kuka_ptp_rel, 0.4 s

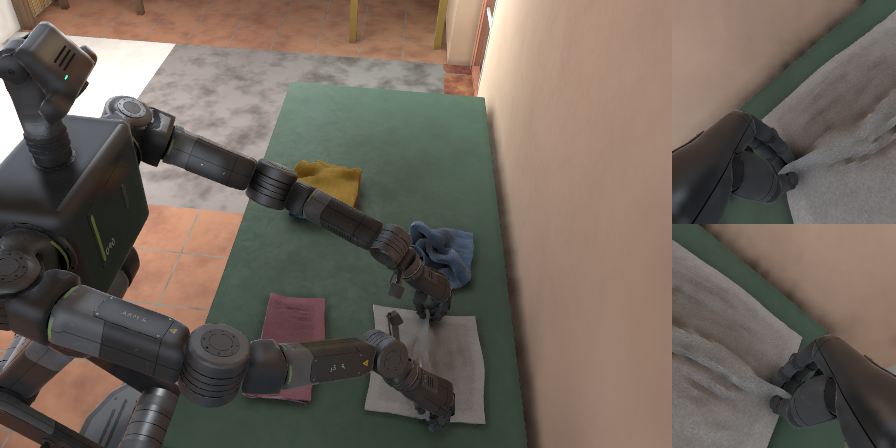R joints 80 11 -106 41 66 -40 49, 695 -120 817, 1 0 -100, 100 0 1, 8, tips 15 35 125, 21 58 126, 4 58 125, -12 52 122, -28 53 109. L joints 64 8 -58 41 32 -53 33, 694 119 817, 0 0 -100, -100 1 0, 7, tips 15 -35 125, 21 -59 125, 4 -54 126, -13 -50 122, -28 -54 109. Torso joints 311. Base. Camera 565 -740 1878, -8 73 -68, 99 12 2

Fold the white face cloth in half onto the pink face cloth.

R: PTP_REL {A1 -0.02, A2 -0.05, A3 0.02, A4 -0.11, A5 0.06, A6 0.01, A7 -0.10}
R: GRIP(0.0)
R: SET_thumb({thumb_x 0.0, thumb_y 3.7, thumb_z -0.1})
R: SET_index({index_x 0.1, index_y -6.0, index_z -0.8})
R: SET_middle({middle_x 0.0, middle_y -6.7, middle_z -0.2})
R: SET_ring({ring_x 0.0, ring_y -3.0, ring_z 0.1})
R: SET_little({little_x -0.1, little_y -1.5, little_z 0.0})
L: PTP_REL {A1 0.14, A2 -0.14, A3 0.06, A4 -0.30, A5 0.07, A6 0.03, A7 -0.16}
L: GRIP(0.0)
L: SET_thumb({thumb_x 0.7, thumb_y 0.5, thumb_z -0.2})
L: SET_index({index_x 0.0, index_y 5.4, index_z 0.4})
L: SET_middle({middle_x -0.1, middle_y 1.4, middle_z -0.2})
L: SET_little({little_x -0.3, little_y 3.1, little_z 0.1})
